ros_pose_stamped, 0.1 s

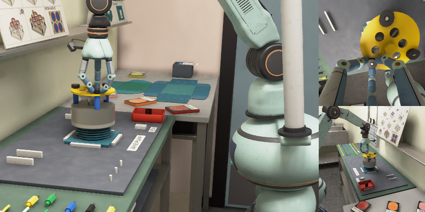R 478 190 188, 1 0 -100, -69 -72 -1, 20, tips 0 -17 145, 16 9 147, -15 10 146. Base. Camera 67 1431 465, 17 -95 -24, -98 -18 3
pose: {position: {x: 0.4778, y: 0.1895, z: 0.1878}, orientation: {x: -0.928, y: 0.372, z: -0.005, w: 0.004}}
gripper: {position: 0.0196}
thumb: {thumb_x: 0.0000, thumb_y: -0.0175, thumb_z: 0.1454}
index: {index_x: 0.0157, index_y: 0.0085, index_z: 0.1466}
middle: {middle_x: -0.0153, middle_y: 0.0095, middle_z: 0.1460}
base: {forward: 0.0000, left: 0.0000, turn_left: 0.000}

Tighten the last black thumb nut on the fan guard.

pose: {position: {x: 0.4773, y: 0.1896, z: 0.1888}, orientation: {x: -0.894, y: 0.448, z: -0.005, w: 0.003}}
gripper: {position: 0.0047}
thumb: {thumb_x: 0.0000, thumb_y: -0.0047, thumb_z: 0.1393}
index: {index_x: -0.0060, index_y: -0.0012, index_z: 0.1343}
middle: {middle_x: 0.0036, middle_y: -0.0016, middle_z: 0.1350}
base: {forward: -0.0002, left: -0.0002, turn_left: 0.000}
